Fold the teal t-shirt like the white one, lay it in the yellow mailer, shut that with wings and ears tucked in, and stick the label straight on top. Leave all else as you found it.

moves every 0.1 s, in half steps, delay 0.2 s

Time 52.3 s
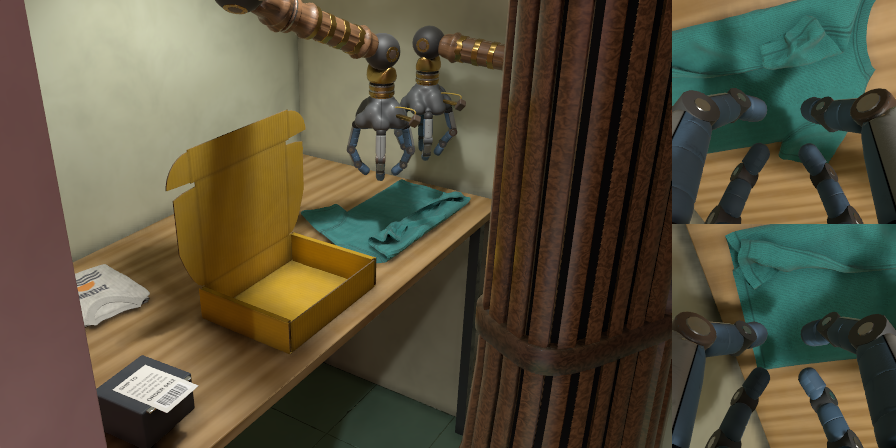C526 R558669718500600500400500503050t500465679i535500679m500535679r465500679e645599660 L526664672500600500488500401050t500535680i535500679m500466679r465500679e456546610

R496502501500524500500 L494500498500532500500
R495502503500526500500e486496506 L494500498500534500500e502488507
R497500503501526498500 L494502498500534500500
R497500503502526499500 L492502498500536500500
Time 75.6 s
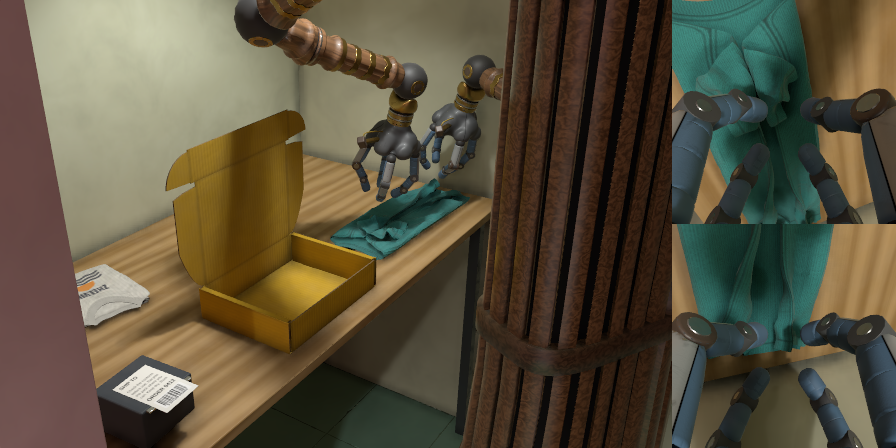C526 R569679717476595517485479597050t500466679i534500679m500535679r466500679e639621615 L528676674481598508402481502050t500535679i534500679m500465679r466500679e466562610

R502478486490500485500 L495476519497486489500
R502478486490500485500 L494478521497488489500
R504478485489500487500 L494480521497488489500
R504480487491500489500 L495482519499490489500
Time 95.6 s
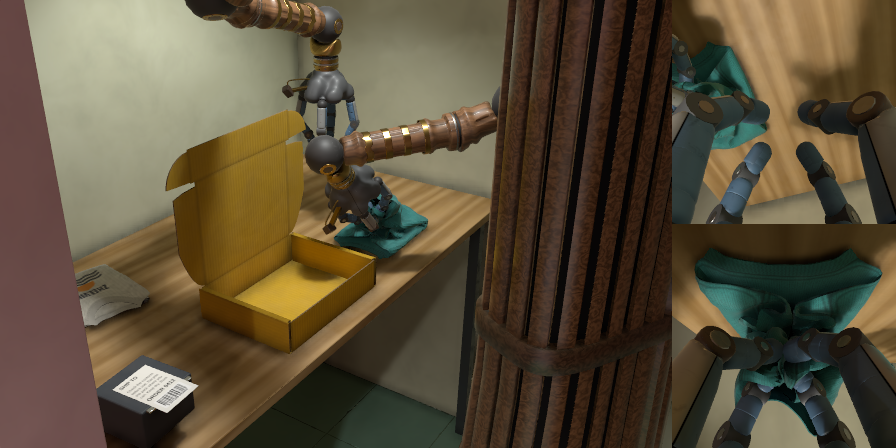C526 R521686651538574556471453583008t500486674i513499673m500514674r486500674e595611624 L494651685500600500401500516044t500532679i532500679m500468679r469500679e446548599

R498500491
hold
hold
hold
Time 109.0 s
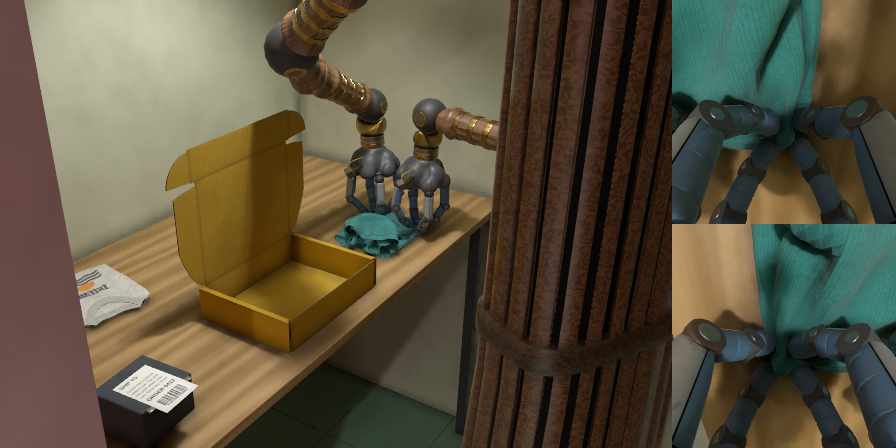C526 R551700670494600504482495598028t500475677i520500675m500523676r477500676e630624595 L525700687506600496402505482024t500523677i518500675m500480676r478500677e480577610

Rt500499501i505500503 Lr499500501
Rm500502501r499500501 Lt500502502m500495503r498500501
R501504498m500502502 Li506500504
Rt500501500i503500502m500499500r503500499 L501508496t500499500i501500501m500501500r505500498
Rt500510496i492500497m500487494r514500493 Lt500493496i493500497m499509496r514500493
Rt500517491i482500490m500477487r524500486 L502506494t500490495i489500495m499513494r518500491
Rt500519489i478500486m500474484r526500484 Li489500495m500513494
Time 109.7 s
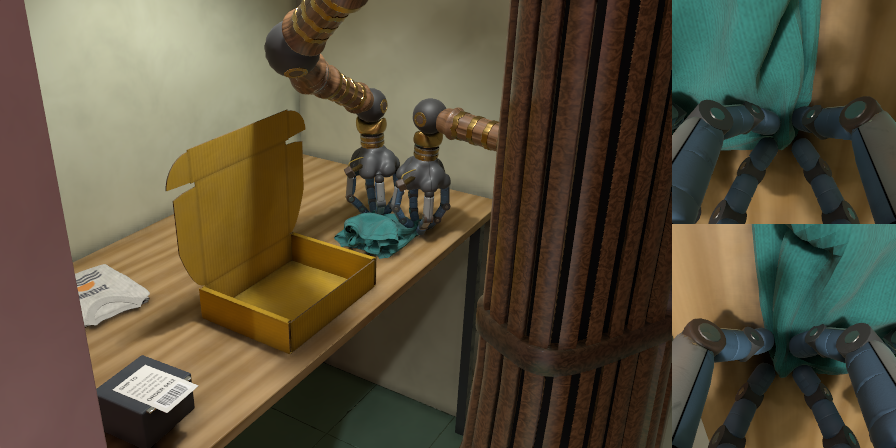C526 R551700670494600504482495598033t500474678i520500675m500526678r474500678e630624594 L525700688506600496402505482025t500523678i519500675m501479676r476500678e480577610

Rt500517490i475500484m500474483r523500485 Lt500487493i482500489m500520488r519500489
R502504499i476500484m500476484 Lt500485491i478500486m500523485r521499486
L499506498t500487492i480501487m499520487r518499488
R503504497m500476485r518501488 Lt500489494i482501490m499518489r516500490
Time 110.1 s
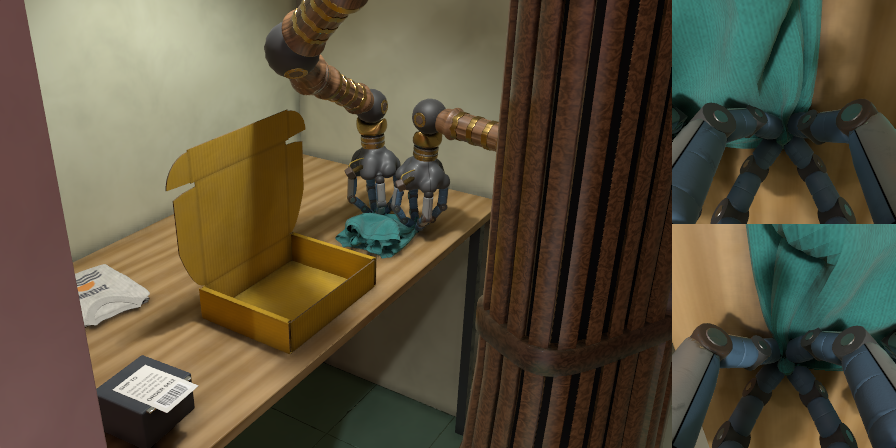C526 R550701670494600504482495598011t500486673i515500673m500516673r490499670e630624595 L526700687507600496402506482011t500516674i514499673m501485673r488500672e480578609

Rt500512493i477500486m500477486r517501489 Lt500491495i484501491m499516490r514500491
R503506497i478500487m500479487r516500490 Li485501492m499515491r513500492
Rt500511494i480500488m500480488r515501491 L496506499t500492496i487501493m499514492r512500493
Rt500512492i478500486m500478486r516501489 Lt500491495i485501492m499515491r513500492
Rt500515490i475500483m500475483r520501486 Lt500485490i477501484m499524484r522500485
Ri474500483m500474483 Lt500484490i475501484m499526483r523500484
Li475501483
Lt500484490r523500484
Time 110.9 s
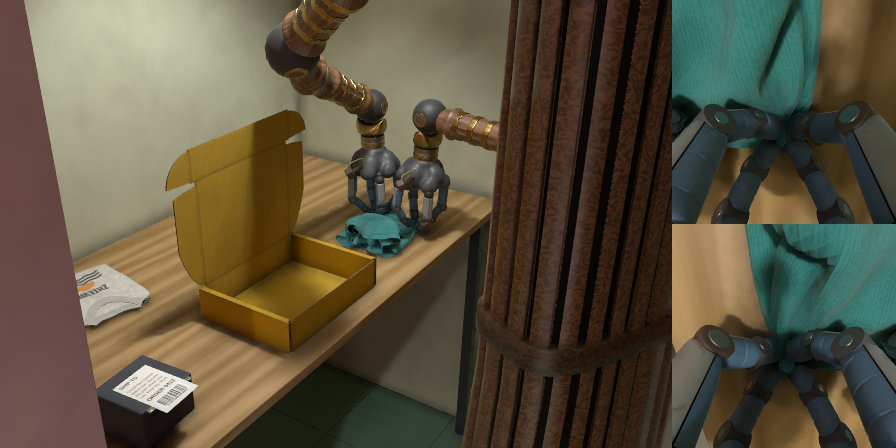C526 R550700670494600504482495598011t500485674i515499674m500516674r490499671e630624595 L526700687507600496402506482010t500515675i514499673m501485674r488500673e480578610

R503504497i474500482
Rt500516490m500474482 Lm499526482
R503506497 Lr524500483
hold
Rr521501486 L498504499
hold
L496506499
Ri473500482r521501485
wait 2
R501500496 L497500497
R502492494 L495492496
R502486494 L495486496501500502500
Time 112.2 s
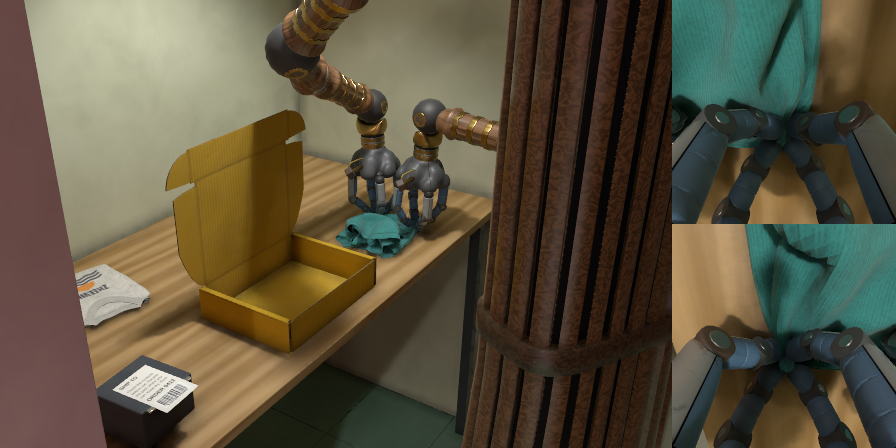C526 R550700670494600504482495598010t500486674i515500674m500516674r490499672e630624595 L526700687507600496402506482010t500515675i514499673m501486674r488500673e480578609

R502480492500498500500 L495480496
R502476492 L493476494
R500474492 L493472494501498502500
R498472491 L493472494
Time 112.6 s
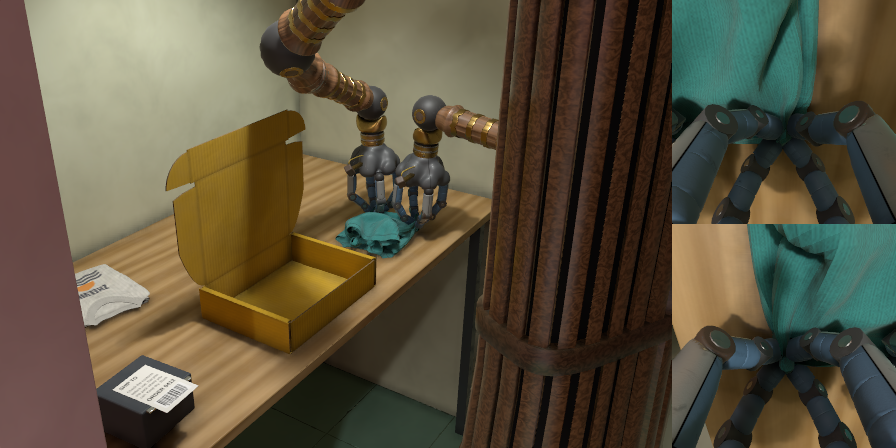C526 R550697669494600504481495598010t500486674i515500674m500516674r490499672e630624593 L525697687506600496402505482010t500515675i513499673m501486674r488500673e477576608

R499474489500500500500 L494472492
R497474489 L492474492499500502500
R497476489 L492474492
R497476489 L492476490e484484500
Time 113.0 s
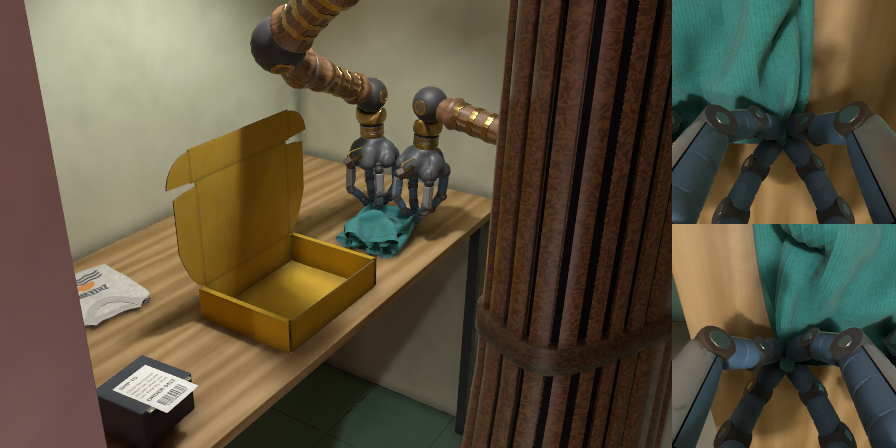C526 R550692668494600504481495598010t500486674i515500674m500516674r490499672e630624593 L524692685505600497402504481010t500515675i513499673m501486674r488500673e473575607

R497478489 L492476492501500502500
R497482489 L493478494
R498486491502500501500m500473482 L496484493
R500492494
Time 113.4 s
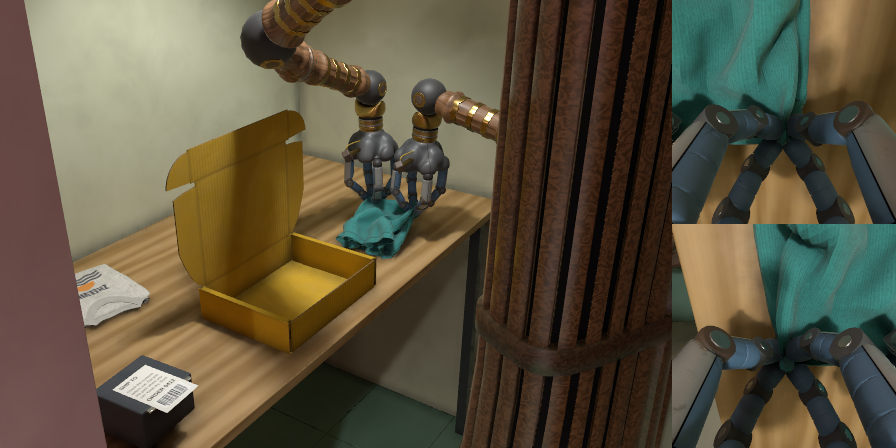C526 R549687666494600504481495598010t500486674i515500674m500516674r490499672e630624592 L523687684504600497402504481010t500515675i513499673m501486674r488500673e469572606

L496496499
hold
Rt500516489
L498498499
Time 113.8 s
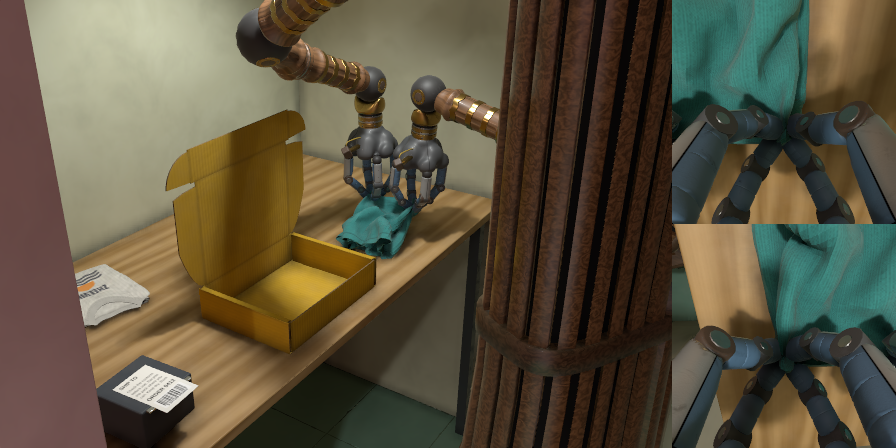C526 R548685665493600505481494598010t500486674i515499675m500515675r490499672e630624592 L523685683504600497402503481010t500515675i513499673m501486674r488500673e468571606

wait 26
R501492496 L497490497
R498484491499500502500 L494484492501500502500
R497480489 L491480489
R495480486501500502500 L491478487501500502500
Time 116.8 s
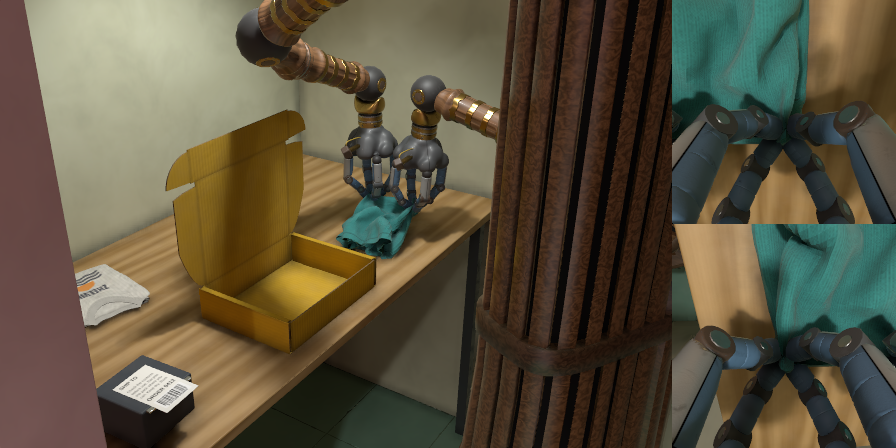C526 R548685665493600505481494598010t500486674i515499675m500515675r490499672e630624592 L523685682504600497402503481010t500515675i513499673m501486674r488500673e467571605

R494478486 L493476488501500502500
R494476486501500502500 L491474487501500502500
R494474486 L489472487501500502500
R495472482501500502500 L490472485501500502500
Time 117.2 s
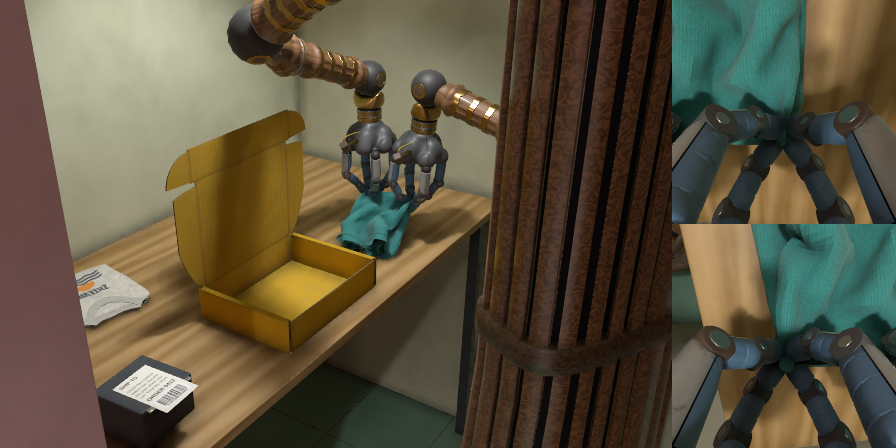C526 R546680663492599506482493598010t500486674i515499675m500515675r490499672e630624590 L521680680502600498402502481010t500515675i513499673m501486674r488500673e462568603

R493472481 L490470483501500502500
R491472481501500502500 L491468481501500502500e479480494
R493470479501500502500 L489468480501500504500
R493470479501500502500 L489470480
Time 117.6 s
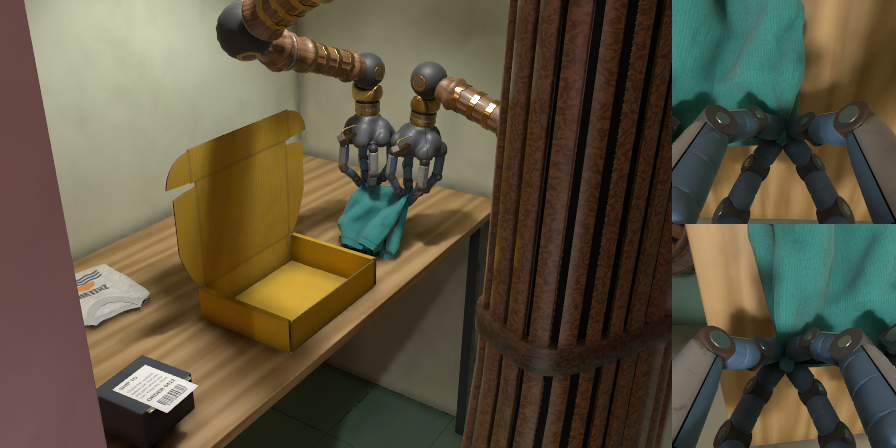C526 R544674659490599507482491598010t500486674i515499675m500515675r490499672e630624588 L519674676501600499402501481010t500515675i513500673m501486674r488500673e457565600

R491470479501500502500 L489468480501500502500
R492468477501500502500 L489468478501500502500
R492468475501500502500 L490468476501500504500
R490468476503500503500 L488468476501500504500
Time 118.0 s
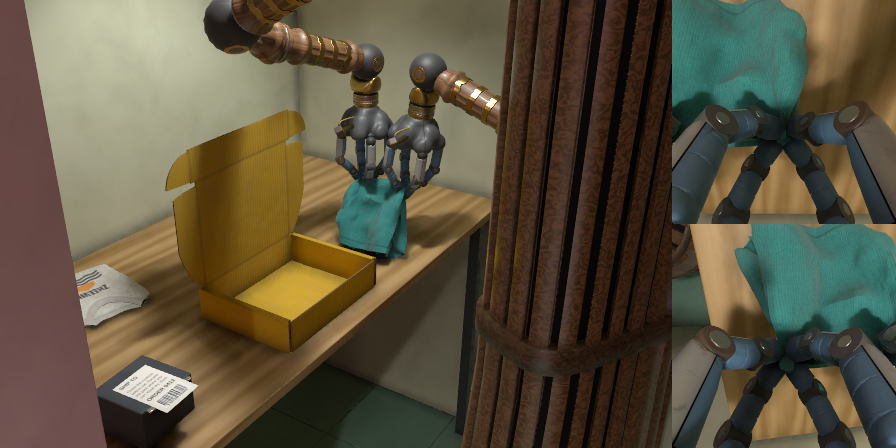C526 R542668655488599508482490598010t500486674i515499675m500515675r490499672e630624587 L517668672499600501402500481010t500515675i513500673m501486674r488500673e452562597

R490470475503500505500 L486468475503500503500
R489472472 L487468473
R490470470501500502500 L487468472501500504500
R490470470501500502500 L485470471e479478486
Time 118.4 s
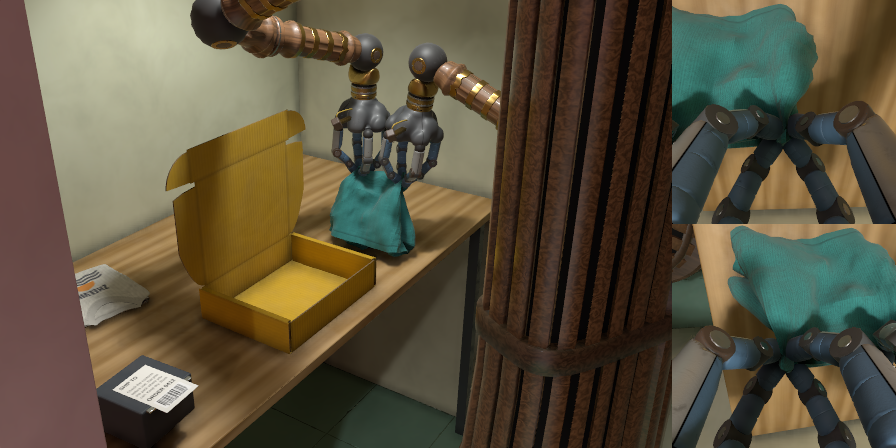C526 R539661650485598510482488598010t500486674i515499675m500515675r490499672e630624585 L514661667497600502402498482010t500515675i513500673m501486674r488500673e447559593

R491472471501500504500 L487470472501500504500e479478486
R491472473 L487470472e480480484
R493470473501500502500 L488470474501500502500
R494470476503500503500 L489470478501500502500
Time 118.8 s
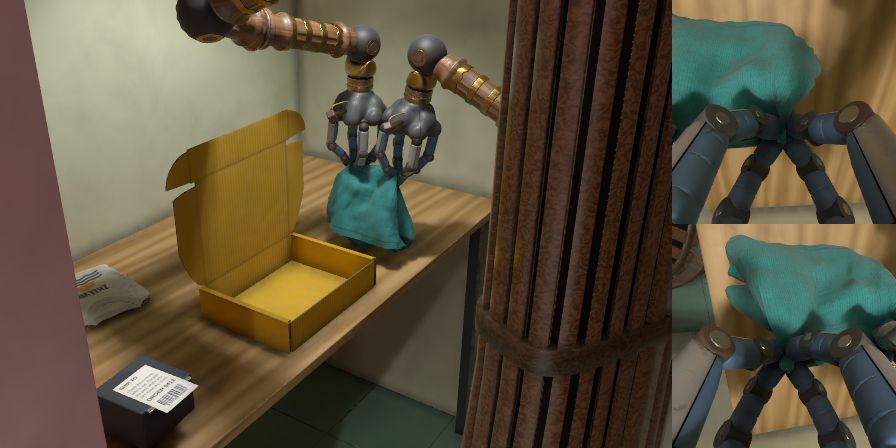C526 R536655644483598511483486598010t500486674i515499675m500515675r490499672e630624584 L511655661495600503402496482010t500515675i513500673m501486674r488500673e442554589

R496470478 L493468481501500504500
R495470482501500502500 L495466482501500504500
R495470486501500504500 L494468486
R497468487501500504500 L493468488501498502500
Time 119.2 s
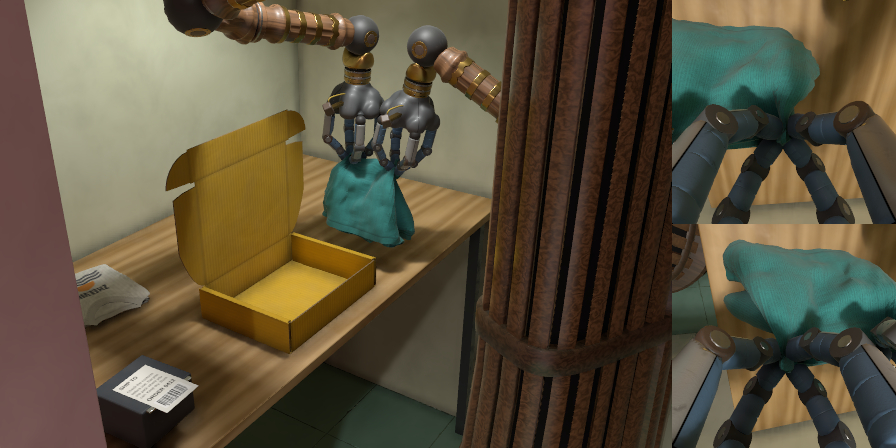C526 R534649639482598513483484597010t500486674i515499675m500515675r490499672e630624585 L509649656493600504402494482010t500515675i513500673m501486674r488500673e439551586

R499468487 L495468488
R499470487501500502500 L495468488501500504500
R499472489 L496470491
R501472490501498502500 L498470493501500502500
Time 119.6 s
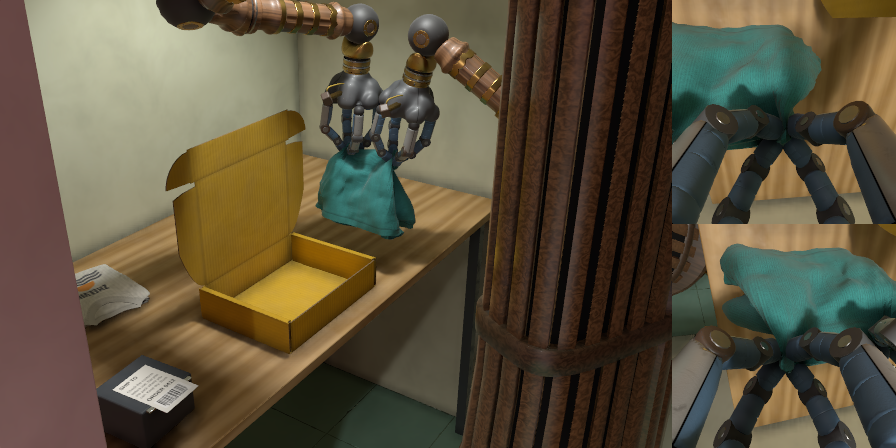C526 R533642637480597514483483597010t500486674i515499675m500515675r490499672e629624587 L508642653492600505402493481010t500515675i513500673m501486674r488500673e436547584

R502472492 L498472493501500502500
R502474492501500502500 L498474493501500502500
R502478494 L499476496501500502500e495480503
R501480496 L499478498
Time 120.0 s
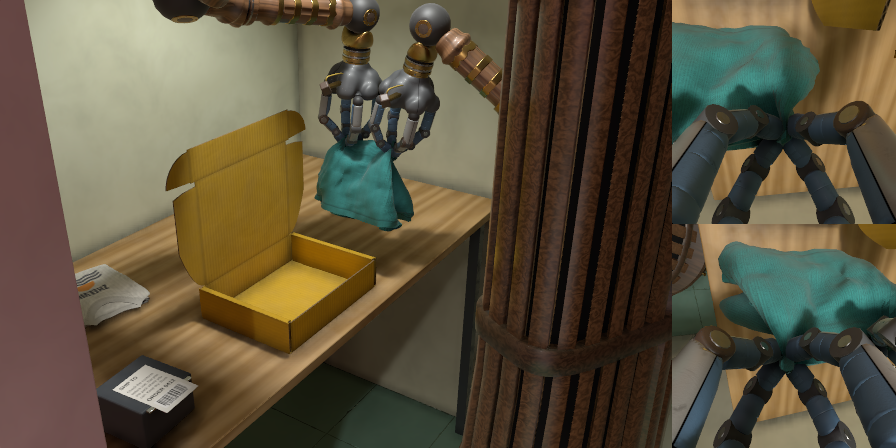C526 R532637635478596514483482597010t500486674i515499675m500515675r490499672e628624589 L507637652491599506402492481010t500515675i513500673m501486674r488500673e435545583

R502488499
hold
R505498497499500502500
L502496499
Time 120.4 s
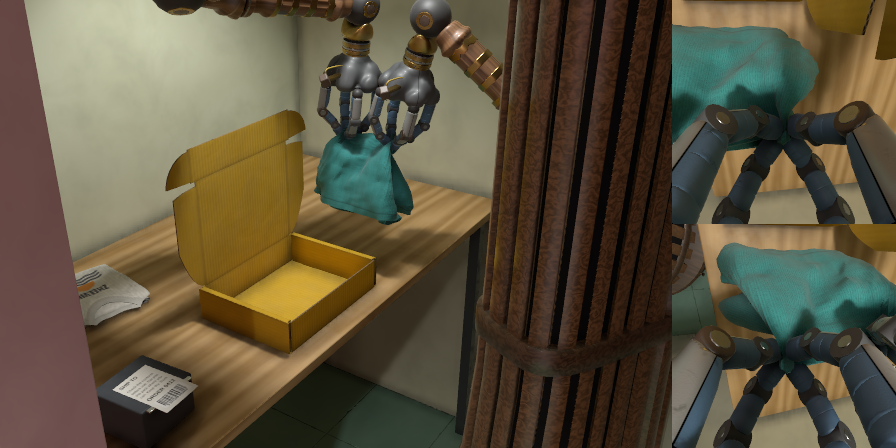C526 R531633634478596515483481597010t500486674i515499675m500515675r490499672e627624592 L507633651490599507402492481010t500515675i513500673m501486674r488500673e434542583

hold
hold
hold
hold
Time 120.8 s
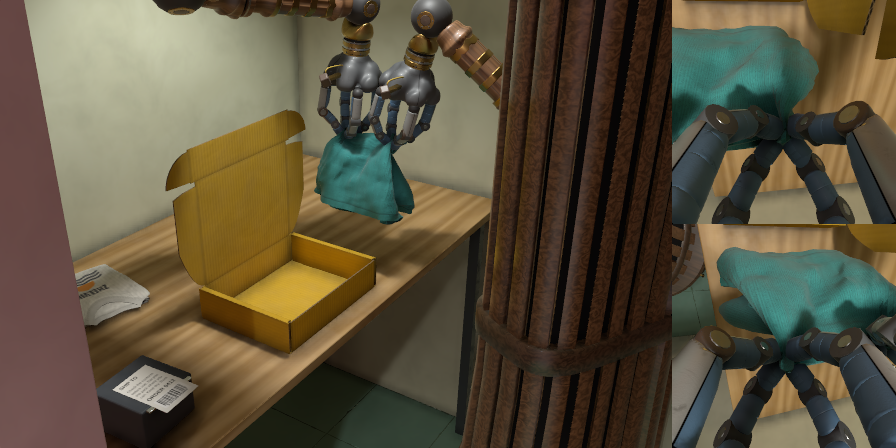C526 R532633634477596515483481597010t500486674i515499675m500515675r490499672e628624591 L507633651490599507402492481010t500515675i513500673m501486674r488500673e434542583

hold
hold
hold
hold
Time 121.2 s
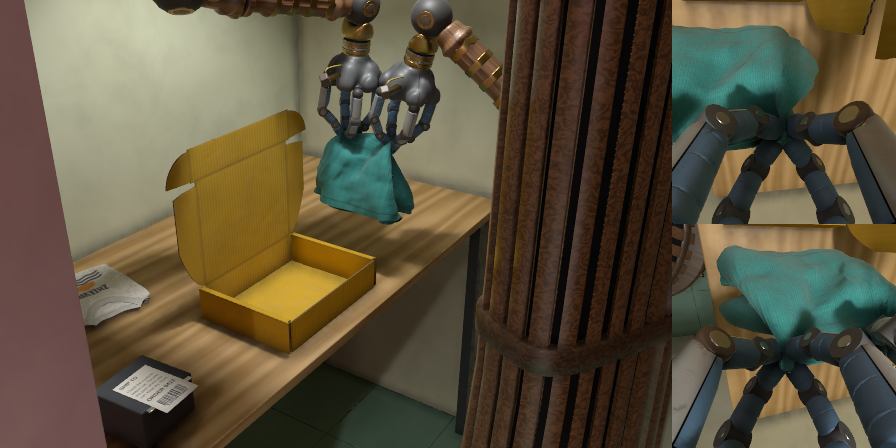C526 R531633634477596515483481597010t500486674i515499675m500515675r490499672e628624591 L507633651490599507402492481010t500515675i513500673m501486674r488500673e434542583

hold
hold
hold
hold
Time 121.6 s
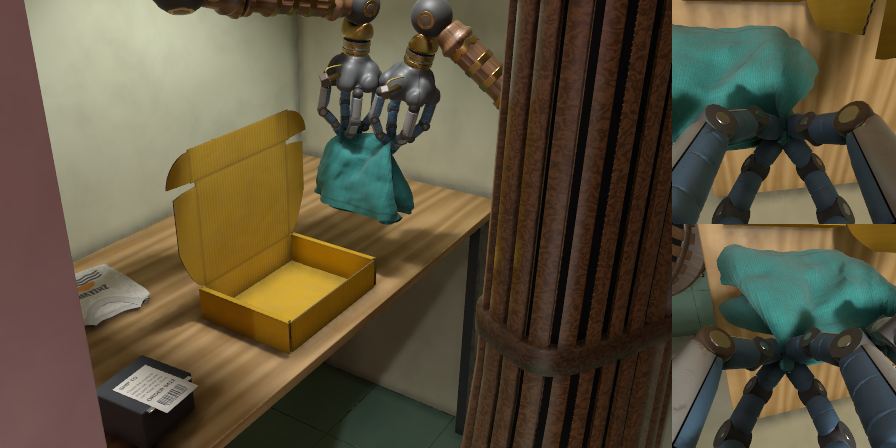C526 R532633634477596515483481597010t500486674i515499675m500515675r490499672e628624591 L507633651490599507402492481010t500515675i513500673m501486674r488500673e434542583

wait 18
R510500509501500498500 L506498510502500501500
R515500521503502497500 L513498520502500499500
R519500528 L517500528502500499500
R521500529502500499500 L519500530502500499500
R517500519502500499500 L515498521502500499500
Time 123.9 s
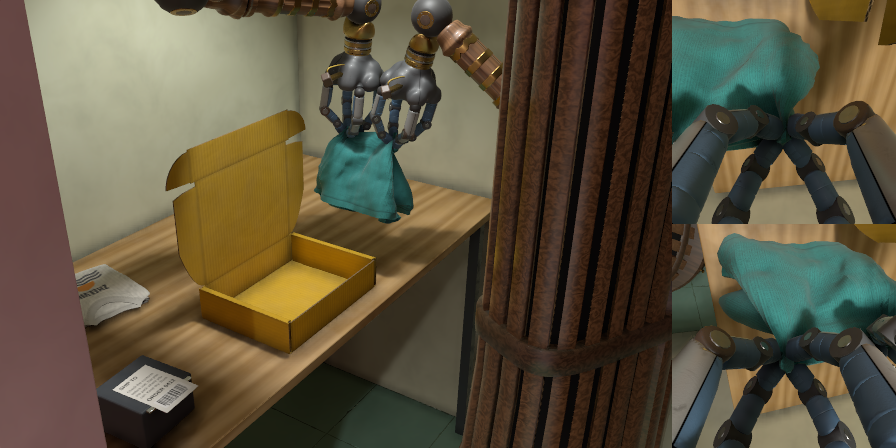C526 R533633637478596516484480597010t500486674i515499675m500515675r490499672e628624592 L508633654491599507402493481010t500515675i513500673m501486674r488500673e435543584

R512500510 L509498511502500499500
R507498504 L505500505
R507498504501500498500 L505500505
R507500506 L505498505502500499500
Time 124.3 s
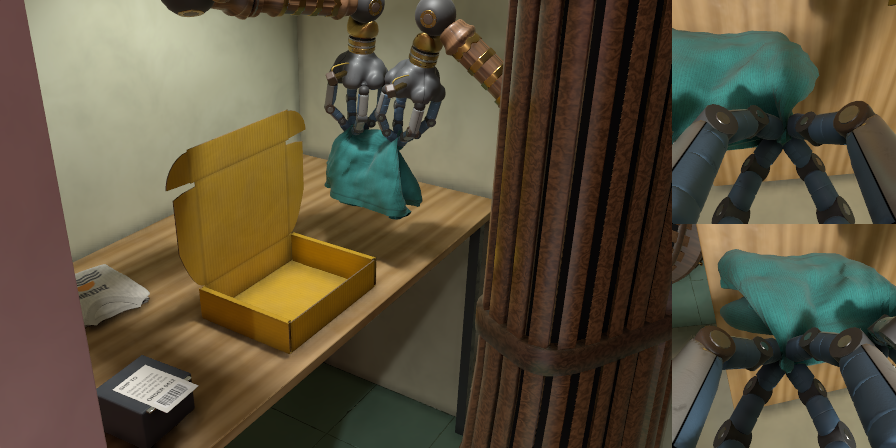C526 R536634641479596517484479596010t500486674i515499675m500515675r490499672e628624591 L511633658492599509402494481010t500515675i513500673m501486674r488500673e437544588

R509500507502500499500 L506498508
R509500507 L506498508
R509500505 L507498506
R509500507500502500500e494500498 L507500506
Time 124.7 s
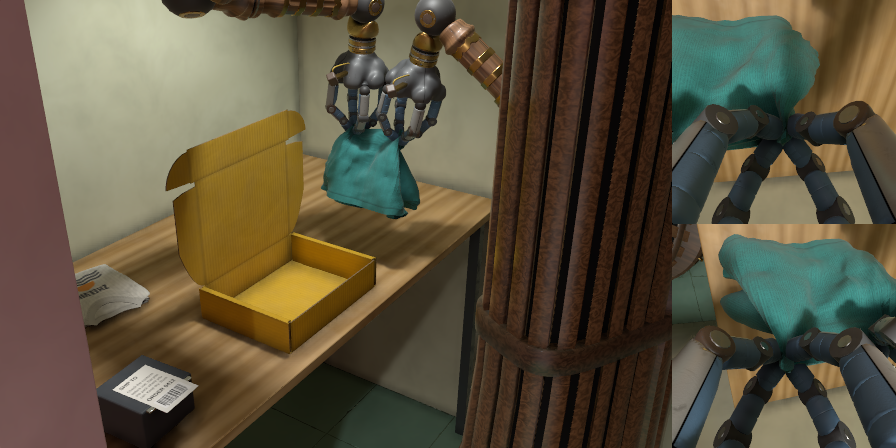C526 R537634643480596518483479596010t500486674i515499675m500515675r490499672e628624592 L512633660493599509402495481010t500515675i513500673m501486674r488500673e438545588

R508498508e490500497 L508500508502500501500
R513498520502502499500e488500492 L512500518502500499500
R521498531503502497500e480498482 L515500527503500497500
R528500543504502495500e472496474 L522502533504500495500
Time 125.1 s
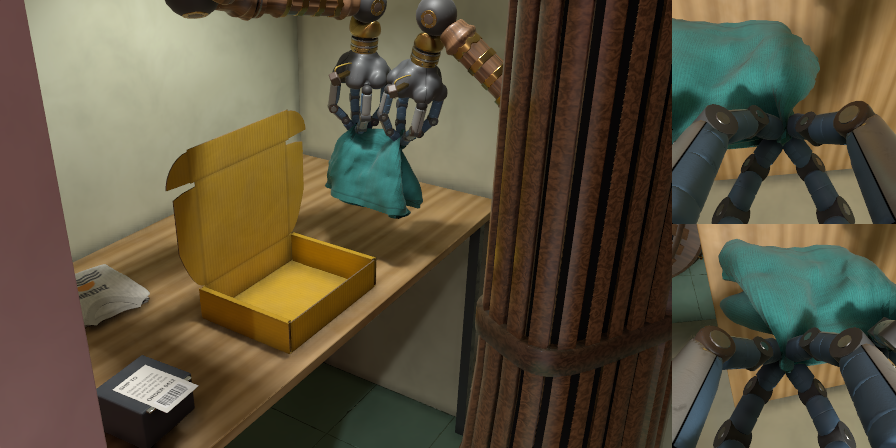C526 R538634644481596518484479596010t500486674i515499675m500515675r490499672e628624591 L513634662494599510402496482010t500515675i513500673m501486674r488500673e439545589

R535500555504502493500e467496470 L527502538505500495500
R540502565507502491500e463494469 L530504543505500495500
R544502572508502492500e460494470 L529504545505500495500
R544504572508502492500e461494475 L528506547505500495500
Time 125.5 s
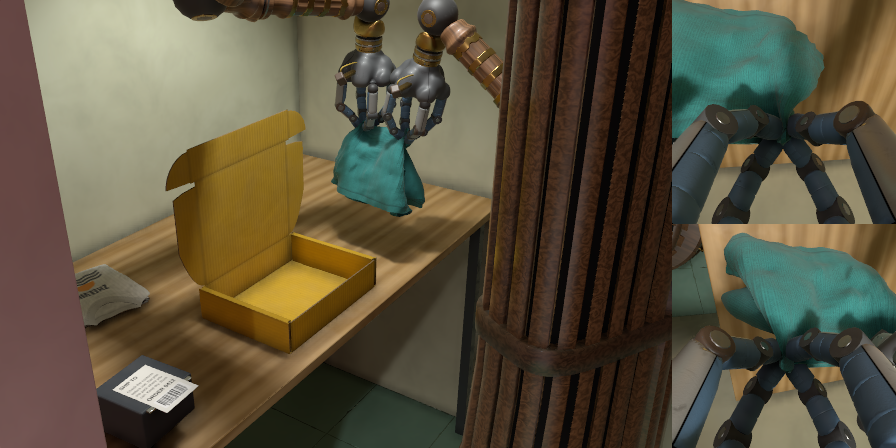C526 R542635651484597520484478596010t500486674i515499675m500515675r490499672e624624586 L519634671498599512402500482010t500515675i513500673m501486674r488500673e443547595

R540506559506502493500e468494481 L530506548505500495500
R535508547506502493500e481496493 L531506546507500496500
R533508544508502494500 L531506544508500494500
R533506544506502493500 L533508544506500493500
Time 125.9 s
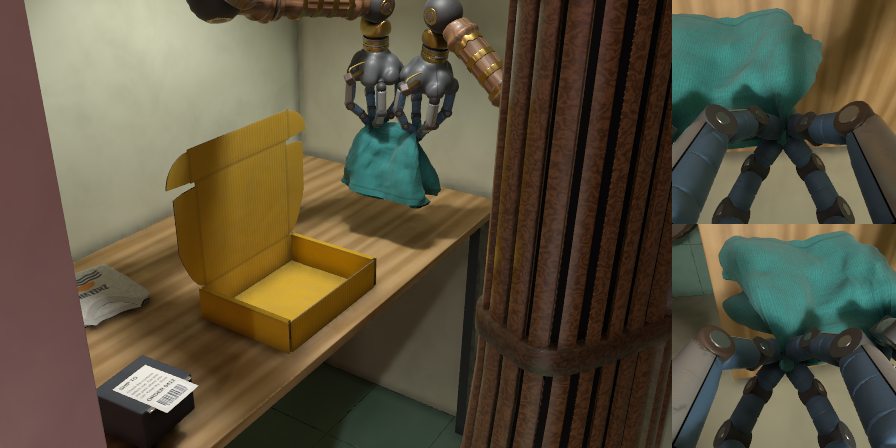C526 R550636664490597524484475595010t500486674i515499675m500515675r490499672e618623583 L525636681502599516402505482010t500515675i513500673m501486674r488500673e449550600

R535508545506502493500 L533508544506500493500
R535510547506502493500 L531508544506500493500e527508524
R533510544505502495500 L531510544505502495500
R532512542505502495500 L530510543507502496500
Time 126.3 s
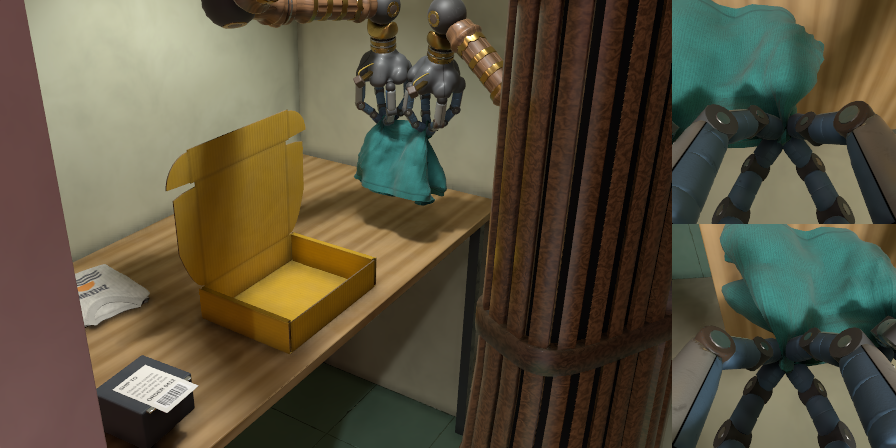C526 R556638673494596527483472595010t500486674i515499675m500515675r490499672e619623586 L531638690506598519402510482010t500515675i513500673m501486674r488500673e453552604

R533514540506502493500 L531514540508500494500t500483489
R531516540506502493500 L529514539506500493500
R529516537505502495500 L527516538505500495500
R529518537505502495500 L525516536505500495500
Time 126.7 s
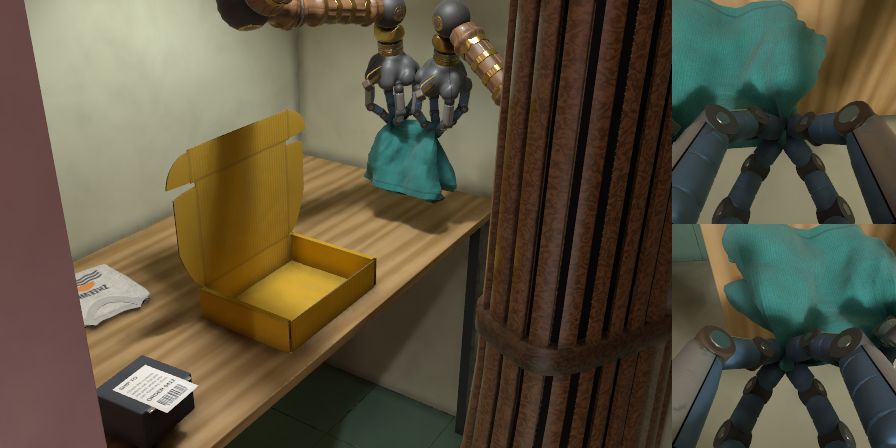C526 R563642684499595531483470594010t500486674i514499675m500515675r490499672e619623588 L539641701511597522403515483010t500515675i513500673m501486674r488500673e461555610

R530518535505502495500 L525516536505500495500
R526518532505502495500 L524516534505500495500e526510518
R524518532505502495500e500502508 L523516531505500495500e525510515
R523516529505500495500e500500508 L520516526505500495500e525512513
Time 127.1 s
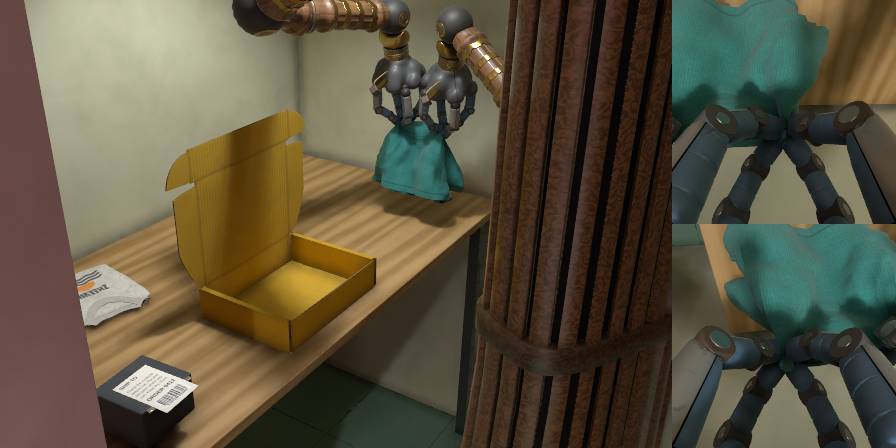C526 R568645691503594533483468593010t500486674i514499675m500515675r490499672e619623590 L544645708514596525403518484010t500515675i513500673m501486674r488500673e466558613

R522516525505500497500 L518516526
R521514522503502497500 L517514521505500497500
R517512519503502497500 L516510519505500497500
R511508511 L511508513503500497500
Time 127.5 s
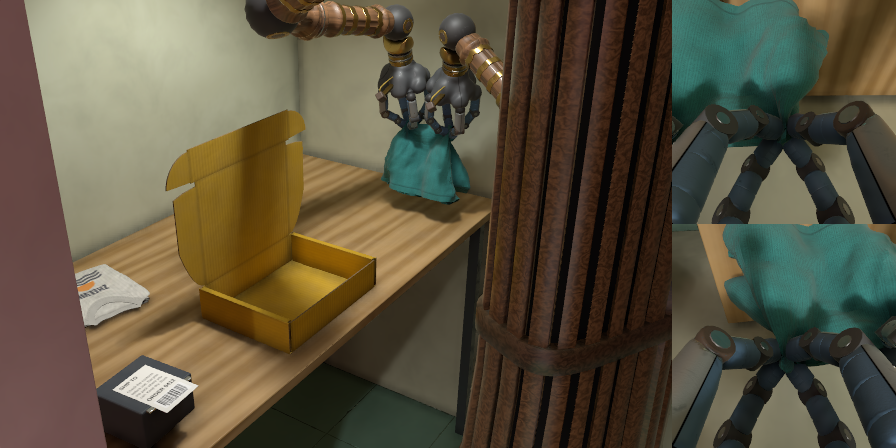C526 R573649699506593536483466592010t500486674i514499675m500515675r490499672e620623591 L549649715517595527404522485010t500515675i513500673m501486674r488500673e472560616

R507504504
R504500499
hold
hold
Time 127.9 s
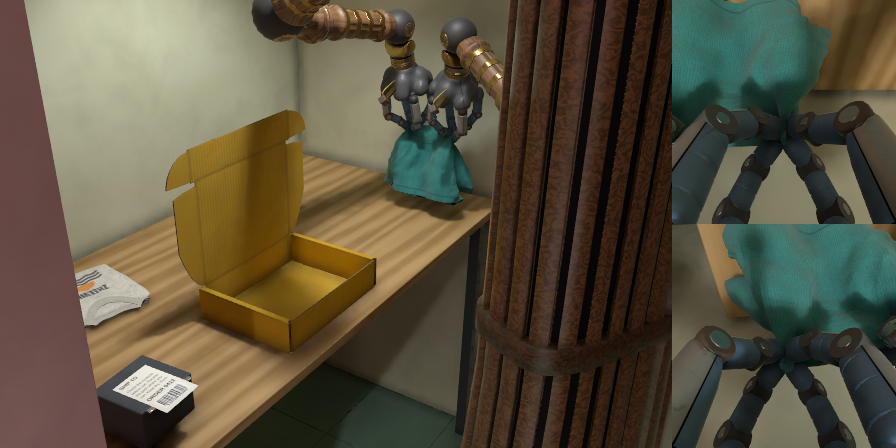C526 R575651701507593536483465592010t500486674i514499675m500515675r490499672e619623591 L550651718519594528404524485010t500515675i513500673m501486674r488500673e474561617

hold
hold
hold
hold
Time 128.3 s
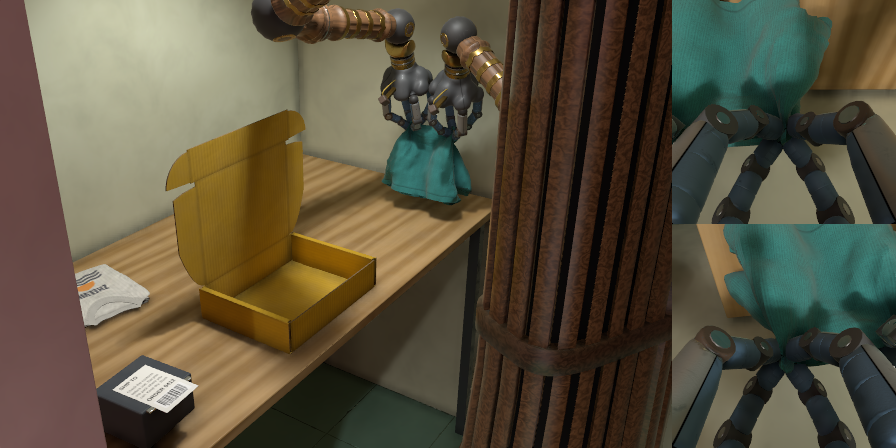C526 R575651701507593536483465592010t500486674i514499675m500515675r490499672e619623591 L550651717519594528404524485010t500515675i513500673m501486674r488500673e474561617

hold
hold
hold
hold
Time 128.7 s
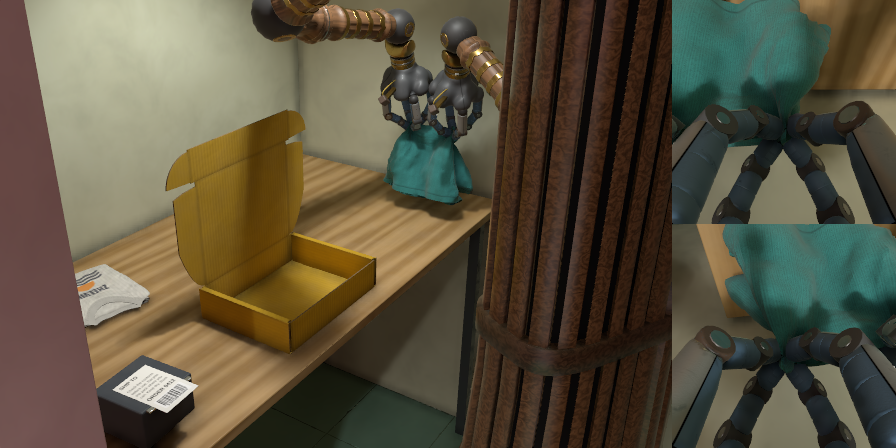C526 R575651701507593536483465592010t500486674i514499675m500515675r490499672e619623591 L550651717519594528404524485010t500515675i513500673m501486674r488500673e474561617

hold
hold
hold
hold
